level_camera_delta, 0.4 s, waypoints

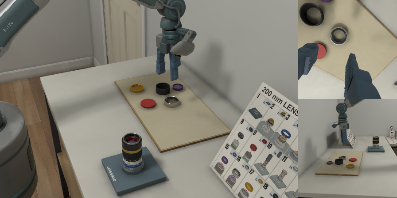R 84 608 1125, 6 99 -8, 67 -10 -73, 54. Base. Camera 757, 0 53 85, 100 0 0

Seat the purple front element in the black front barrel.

R544576625499485498500 B500500500
